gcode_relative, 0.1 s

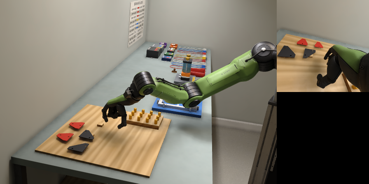R 544 -568 62, 17 -1 -98, -9 -100 -1, 38, tips 15 10 115, 15 83 115, 6 44 74, -10 40 66. Base. Camera 1316 68 592, -77 -53 -36, -58 81 7

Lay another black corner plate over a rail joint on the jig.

G91 G1 X9.0 Y-6.0 Z0.5 A0.0 B0.0 C2.1 S34.0
